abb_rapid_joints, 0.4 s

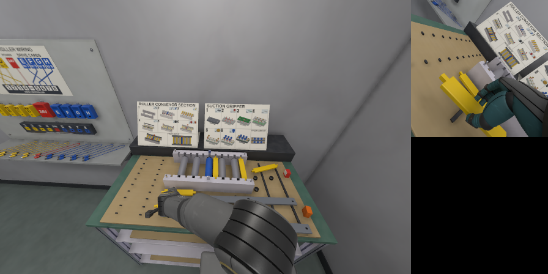R joints -79 17 -22 121 -51 26 90, 337 329 101, 0 0 -100, 98 22 0, 25, tips 13 20 104, 18 58 106, 3 58 105. Torso joints 578. Base. Camera 26 165 715, 80 5 -60, 6 -100 0
MoveAbsJ [-79.2,16.9,-22.1,120.8,-51.3,25.6,90.5], vmax, fine, tool0;
g_MoveTo 25.0;
Set_thumb [12.8,20.3,104.5];
Set_index [17.8,57.6,105.6];
Set_middle [3.2,58.3,104.8];
Set_torso [578.1];
Set_base [0.0,0.0,0.0];

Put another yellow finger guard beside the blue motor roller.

MoveAbsJ [-46.7,12.5,-4.3,119.5,-25.6,12.9,34.1], vmax, fine, tool0;
g_MoveTo 10.1;
Set_thumb [14.6,37.2,99.8];
Set_index [17.2,45.7,102.0];
Set_middle [3.4,52.7,103.0];
Set_base [0.0,-0.1,0.0];
